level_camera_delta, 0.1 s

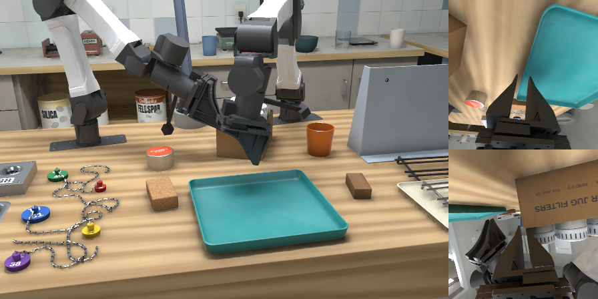R -17 342 995, 87 45 -22, 24 1 97, 11. L 61 367 854, -23 97 -5, 21 0 -98, 22. Camera 426, 0 38 93, 100 1 0

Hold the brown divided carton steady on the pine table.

R500500501500500500495 L500500500500500500500
